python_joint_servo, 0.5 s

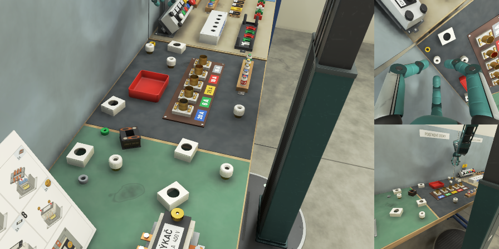R joints 36 32 75 -20 -72 -150, 489 -337 207, 0 1 -100, -41 91 1, 38, tips 0 -28 152, 23 14 152, -23 13 152. Torso joints 817. Base. Camera 117 1059 749, 13 -77 -62, -97 -22 8
arm.servo_j([0.625, 0.550, 1.312, -0.341, -1.257, -2.610])
arm.gripper.move(0.038)
arm.move_thumb(0.000, -0.028, 0.152)
arm.move_index(0.023, 0.014, 0.152)
arm.move_middle(-0.023, 0.013, 0.152)
torso.move(0.817)
base.move(0.000, 0.000, 0.000)

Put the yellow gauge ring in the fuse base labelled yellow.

arm.servo_j([0.626, 0.551, 1.315, -0.340, -1.261, -2.611])
arm.move_index(0.023, 0.013, 0.152)
torso.move(0.761)
